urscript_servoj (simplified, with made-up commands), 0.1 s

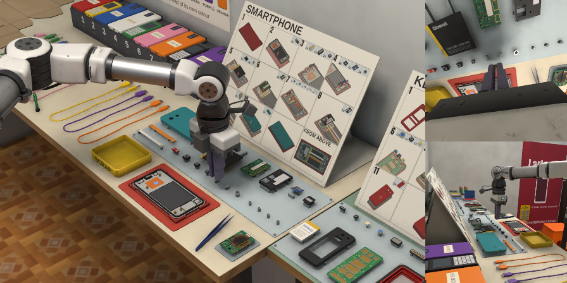R joints -28 91 96 94 90 84 129, 753 -172 46, 1 0 -100, -27 -96 -1, 7. Torso joints 628. Camera -232 -897 949, 67 49 -56, 57 -82 -5
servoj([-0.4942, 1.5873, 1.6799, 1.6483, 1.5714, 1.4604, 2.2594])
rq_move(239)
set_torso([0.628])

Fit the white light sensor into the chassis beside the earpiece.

servoj([-0.6274, 1.6023, 1.6810, 1.7755, 1.5680, 1.4582, 2.2669])
rq_move(255)
